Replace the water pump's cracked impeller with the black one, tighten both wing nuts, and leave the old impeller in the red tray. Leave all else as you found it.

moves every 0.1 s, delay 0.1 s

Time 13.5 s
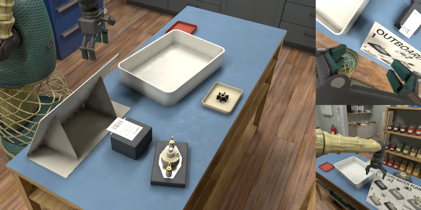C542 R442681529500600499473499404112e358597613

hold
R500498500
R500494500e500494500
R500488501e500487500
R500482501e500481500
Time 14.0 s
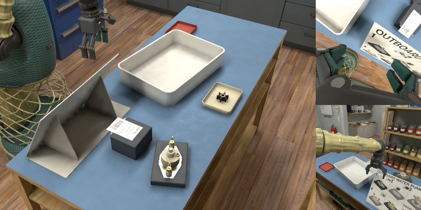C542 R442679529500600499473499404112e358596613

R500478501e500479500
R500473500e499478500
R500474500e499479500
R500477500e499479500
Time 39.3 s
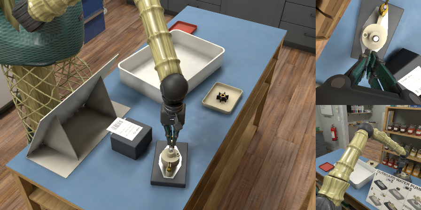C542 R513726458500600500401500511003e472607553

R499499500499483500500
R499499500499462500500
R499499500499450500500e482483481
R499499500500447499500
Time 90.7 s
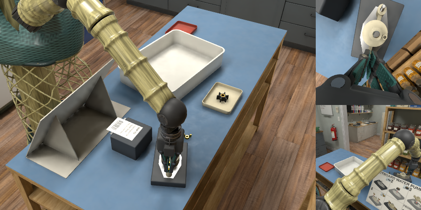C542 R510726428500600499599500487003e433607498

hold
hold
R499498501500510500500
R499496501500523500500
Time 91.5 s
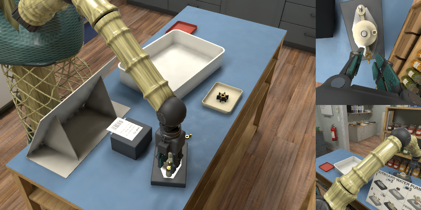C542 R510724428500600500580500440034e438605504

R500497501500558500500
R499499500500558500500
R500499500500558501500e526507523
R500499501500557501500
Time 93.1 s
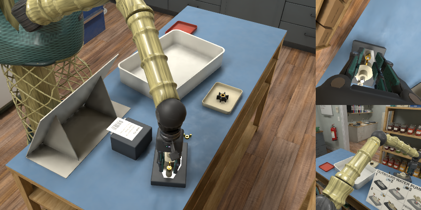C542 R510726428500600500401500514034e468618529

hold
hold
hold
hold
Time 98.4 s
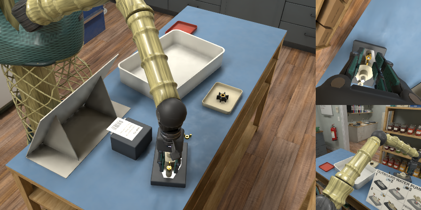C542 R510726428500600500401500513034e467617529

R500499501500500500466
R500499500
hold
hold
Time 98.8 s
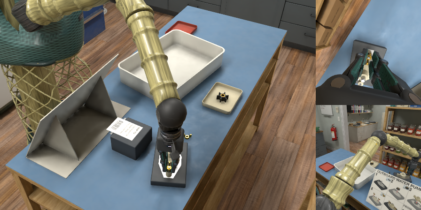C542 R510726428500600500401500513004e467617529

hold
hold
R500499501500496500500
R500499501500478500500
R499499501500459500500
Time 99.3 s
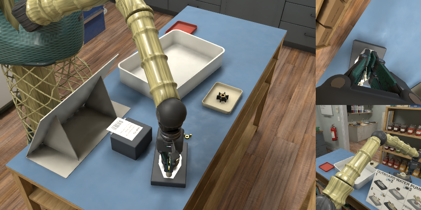C542 R510726428500600500401500511003e467617529

R499499501500449499500e484487486
R499499501500447499500
R499499501500447499500
R499499501500447499500
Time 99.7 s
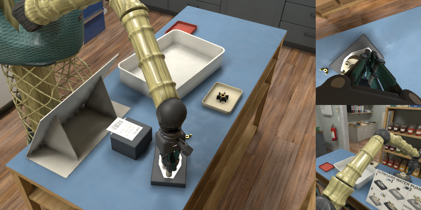C542 R510726428500600500416500446003e461613524

R499499501501447499500
R500499502500447499500e480491482
R500499502500447499500
R500499502500448499500
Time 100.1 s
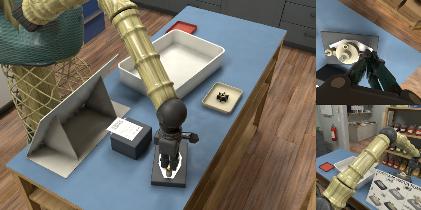C542 R510726428500600500480499402003e452608516

R499499501501448499500
R499499501501448499500e477497479
R499499501501447499500
R500499502501447499500
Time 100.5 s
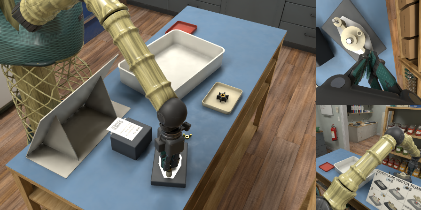C542 R510726428499600499555500416003e443606508

R500499502501447499500
R500499501501452499500
R500499501501469499500
R500499501501489499500
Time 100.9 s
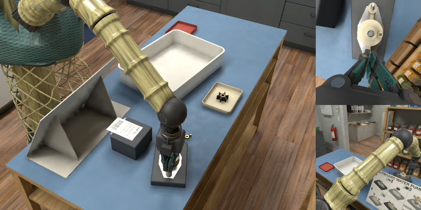C542 R510726428499600499597500478003e434606499

hold
hold
R500499501501500500528
hold
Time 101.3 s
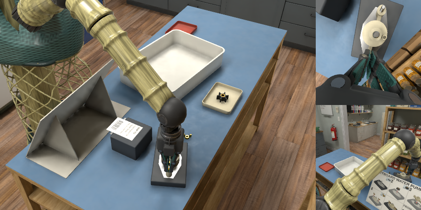C542 R510726428500600499599500487003e432607498

hold
R499499501
hold
hold
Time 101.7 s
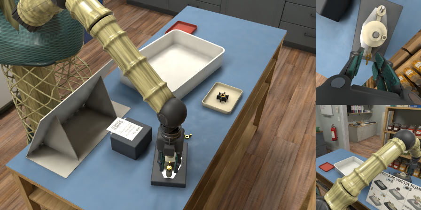C542 R510726428500600500599500487034e432607498

R500498501500507500500
R500496501500520500500e510496510
R500494501500534500500e516495516
R501493501500548501500
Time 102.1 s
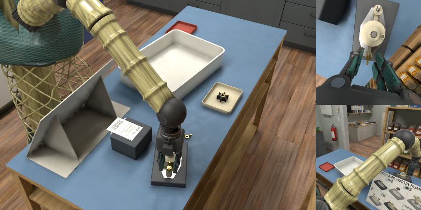C542 R510726428500600500598500480034e434606499

R500494501500555501500
R500495501499557501500
R499497501499557501500
R500498501500558500500e525503523
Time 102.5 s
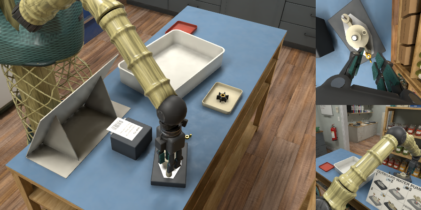C542 R510723428500600500551500414034e442605508

R500499500500558500500
R500499500500558501500
R500499501500557501500
R499499501500558501500e523511521
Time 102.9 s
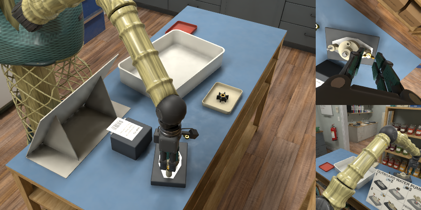C542 R510723428500600500468500405034e453607517

R499500501500557501500
R500502500500557500500
R500505500500554500500e520517516
R500508500500549501500
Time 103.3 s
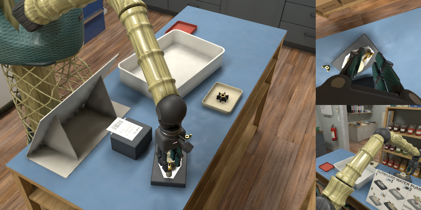C542 R510723428500600500408500462034e462612525

R500507501500535501500
R500503501500516500500
hold
hold
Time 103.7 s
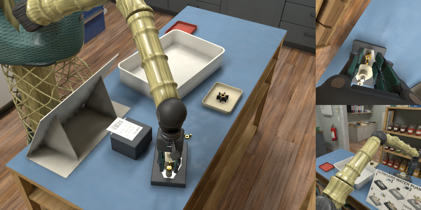C542 R510726428500600500401500513034e467618529

R500500501
hold
hold
R499499501
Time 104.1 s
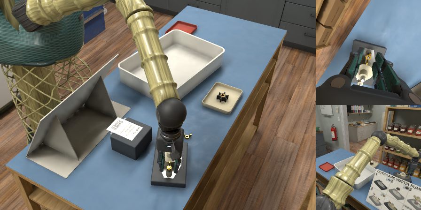C542 R510726428500600500401500513034e467618529

R499499501
hold
hold
R500499501500500500466
hold
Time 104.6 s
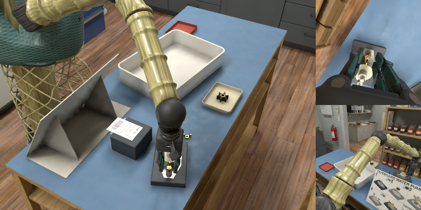C542 R510726428500600500401500513034e467617529

hold
hold
hold
hold
R499499501500489500500
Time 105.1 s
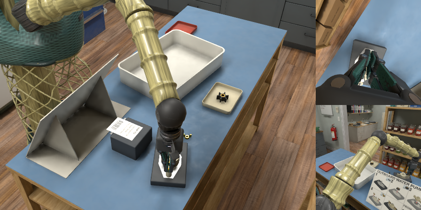C542 R510726429500600500401500513003e467617529

R500499501500468500500
R500499501500453500500e487489488
R500499501500447499500
R500499501500447499500
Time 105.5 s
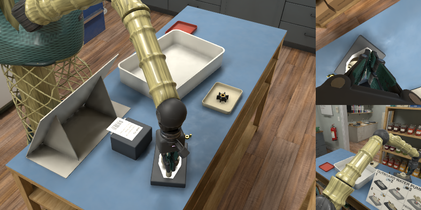C542 R510726428499600500407499464003e464615526

R500499501500447499500
R500499501500447499500e480489483
R500499501500447499500
R500499501501448499500
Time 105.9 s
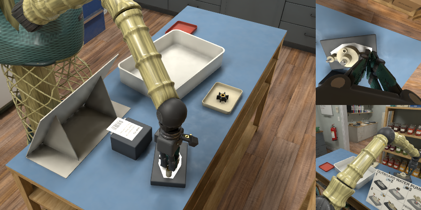C542 R510726428499600499461499408003e456610519

R500499501501447499500e478493480
R500499501501447498500
R500499501501447499500
R500499501501448499500
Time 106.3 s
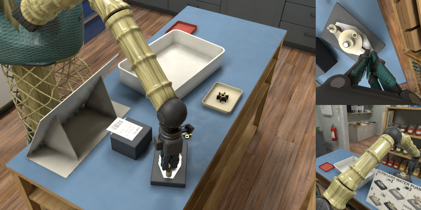C542 R510726428499600499537500407003e447607511

R500499502501448498500e476498479
R501499502501447498500
R501499502501448499500
R500499502501459499500
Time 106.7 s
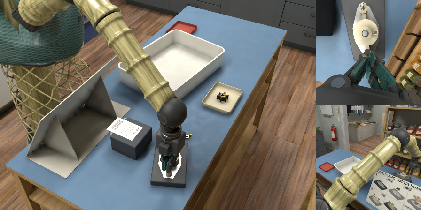C542 R510726428499600499592500461003e438606503

R500499501502480499500
hold
hold
R501499502501500499528
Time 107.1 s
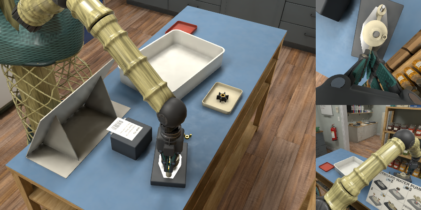C542 R510726428500600499599500487003e433607498

hold
R500499501501500500500
hold
R499499500500502500500
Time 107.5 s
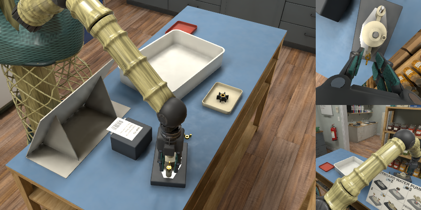C542 R510726428500600500599500487034e432607498

R500497501500513500500
R500495501500527500500
R500493501500542500500e518494519
R499493501500552501500
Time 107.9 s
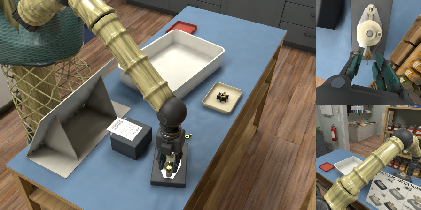C542 R510725428500600500592500461034e434606500

R500494501500557501500
R500496501500557501500
R500498500500557501500
R500499500499557501500e526505523
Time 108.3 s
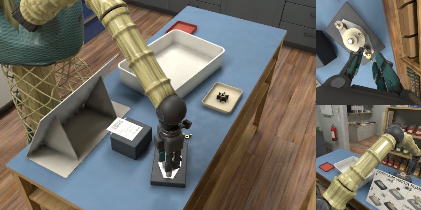C542 R510723428500600500531500405034e444605509

R500499501499557501500
R500499502500557500500
R499499501500557500500e523511520
R499499500500557501500
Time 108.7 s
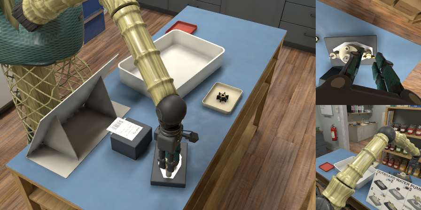C542 R510723429500600500458500409034e454607518

R500502501500557501500
R500503500500557501500
R499506500500551500500e520518514
R500508500500543500500
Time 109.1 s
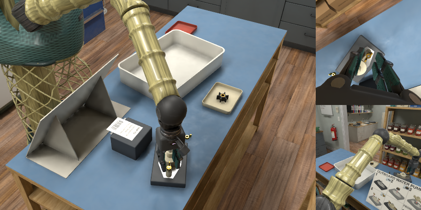C542 R510724428500600500402500482034e463613526

R501506501500525500500
R499501501500509500500
hold
hold
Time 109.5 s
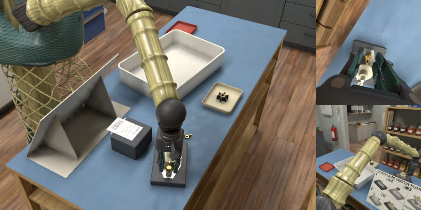C542 R510726428500600500401500514034e467618529

hold
hold
R500499500500500500466
hold
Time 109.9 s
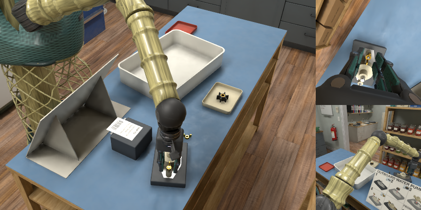C542 R510726428500600500401500513034e467617529

hold
hold
hold
hold
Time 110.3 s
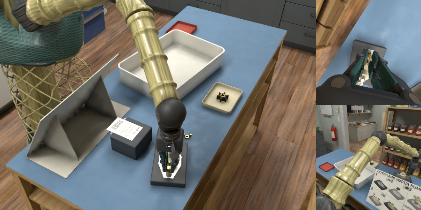C542 R510726428500600500401500513003e467618529

hold
hold
R500499501500487500500
R500499501500465500500
R500499501500450500500
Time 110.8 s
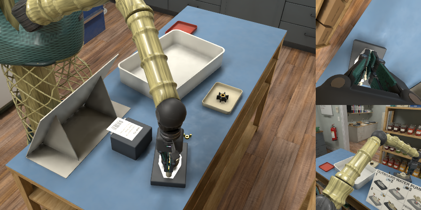C542 R510726428500600500400500506003e467617529

R499499501500445499500e482486485
R500499501500444499500
R500499501500443499500
R500498501500444499500
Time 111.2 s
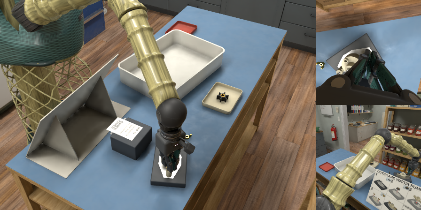C542 R510726428500600500418500442003e460612522

R500498502501445499500e478489481
R500498502501444499500
R500498502501444499500
R500498502501444499500e475494479
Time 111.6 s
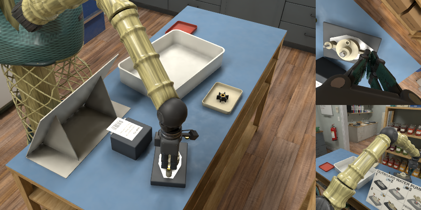C542 R510726428499600500498500400003e451607514

R500498501501444499500
R500497502501444499500
R500497502501444498500e474498478
R500497502501445498500
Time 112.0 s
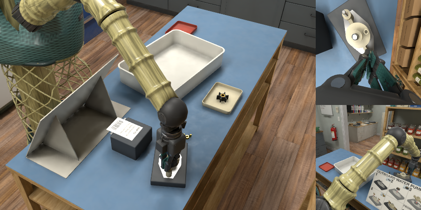C542 R510726428499600499574500432003e441606505

R500497502501445499500
R500497501501456499500
R500497501501479499500
hold
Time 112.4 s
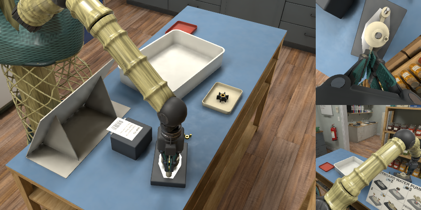C542 R510725428500600499600500502003e431606497

hold
hold
hold
R500493501
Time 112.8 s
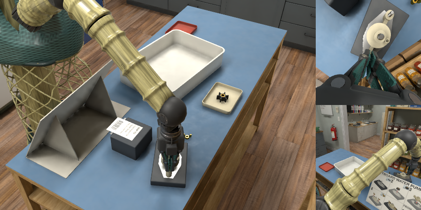C542 R510725428500600499600500506003e430607497

R500487501
R500484502
R498484501501502500500
R493483500501513500500
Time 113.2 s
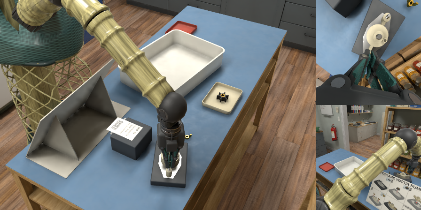C542 R510720429500600500600500506003e429605497

R487483499500526500500
R476490499500535501500e501481516
R468499500500540501500
R465507499500542501500
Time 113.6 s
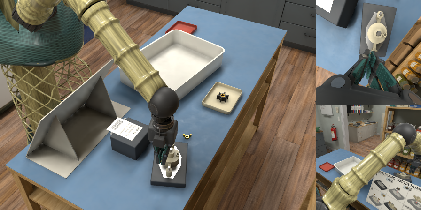C542 R502715428500600500594500466003e428598501

R466512498500542501500
R471518498500542501500
R476524499500542501500
R483530500500541501500e523512508
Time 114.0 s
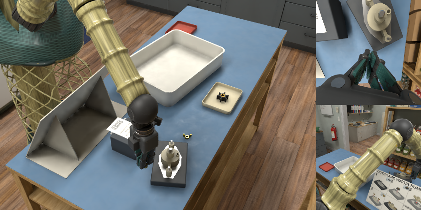C542 R489722427500600500555500416003e429594506

R489534500500541501500
R495534500500537501500
R498531500499531500500
R499522500499518500500
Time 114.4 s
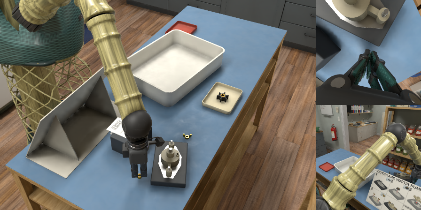C542 R485737426500600500500500400003e439601508

R499513501500506500500
R500505501
R500503501
hold
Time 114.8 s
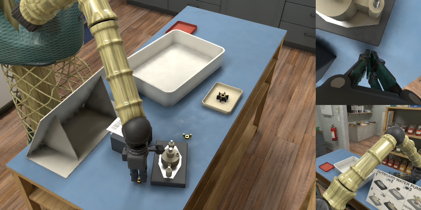C542 R484741426500600500489500401003e443605508

hold
R500500500500500500500
hold
hold
hold
R500499501500500500500
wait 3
